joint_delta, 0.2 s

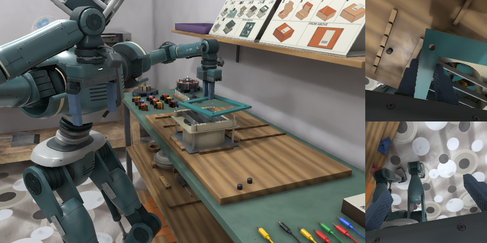R joints 113 68 -75 126 -60 113 -114, 299 -268 1099, 0 0 -100, 0 -100 0, 110. L joints 84 96 -71 123 -82 101 90, 306 422 983, 0 1 -100, 89 -46 0, 24. Torso joints 350. Base. Camera 814 -831 1333, -43 84 -33, 89 45 1

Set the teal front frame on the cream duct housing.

R500501500501500500500500 L497461506506500499458476 B500500500
